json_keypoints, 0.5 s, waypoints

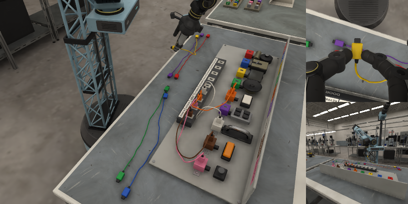R 458 -139 167, -37 8 -93, 7 100 6, 14, tips 0 -20 176, 30 95 176, 0 17 177, -30 108 170. Base. Camera 528 -1200 773, -13 71 -69, 98 18 0
{"arm": {"points": [501.9, -148.6, 277.9, 456.7, -155.8, 165.6, 459.0, -121.7, 167.7], "thumb": [0.0, -20.2, 175.5], "index": [30.3, 94.7, 176.3], "middle": [0.0, 17.3, 177.4], "ring": [-30.3, 107.9, 170.4]}, "base": [0.0, 0.0, 0.000]}

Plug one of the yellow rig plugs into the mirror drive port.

{"arm": {"points": [493.4, -216.2, 286.3, 459.8, -187.3, 174.3, 473.0, -172.2, 176.0], "thumb": [0.0, -9.1, 171.5], "index": [30.3, 94.6, 176.4], "middle": [0.0, -0.6, 170.5], "ring": [-30.3, 108.1, 170.3]}}
